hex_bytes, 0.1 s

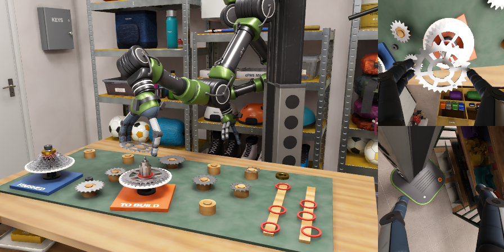R 218 508 1703, 8 82 -56, -58 -42 -70, 126, tips 0 -75 146, 12 74 147, -12 74 147. L -147 283 916, -19 98 -5, 77 12 -63, 101, tips 0 60 145, 12 -59 146, -12 -59 146. Base. Camera 1352, 0 24 97, 100 2 0

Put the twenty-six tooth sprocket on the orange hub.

80080080080080080000080080080080080080080080080082B8168A17B58908BF4FE800800800800800800800800800800800800
